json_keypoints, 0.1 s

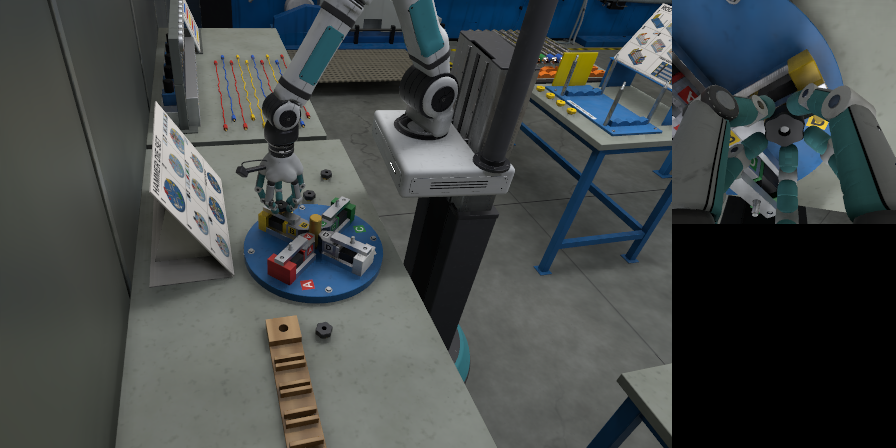R 442 121 111, 0 0 -100, -56 -83 0, 36, tips 0 -26 147, 22 -13 147, 16 20 147, -11 23 146, -26 -2 146. Base. Camera 520 1104 835, -18 -76 -62, -98 16 8
{"arm": {"points": [441.8, 121.1, 230.9, 457.5, 144.0, 110.8, 426.1, 97.6, 111.0], "thumb": [0.0, -26.1, 146.7], "index": [22.5, -13.1, 146.9], "middle": [16.2, 20.4, 146.9], "ring": [-11.4, 23.2, 146.0], "little": [-26.0, -1.9, 146.4]}, "base": [0.0, 0.0, 0.000]}

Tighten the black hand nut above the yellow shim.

{"arm": {"points": [435.9, 107.1, 253.6, 450.3, 133.0, 133.6, 422.4, 80.7, 133.6], "thumb": [0.0, -27.9, 146.7], "index": [24.4, -13.1, 146.4], "middle": [17.1, 22.3, 146.4], "ring": [-12.4, 23.3, 145.8], "little": [-27.3, -3.4, 146.4]}}
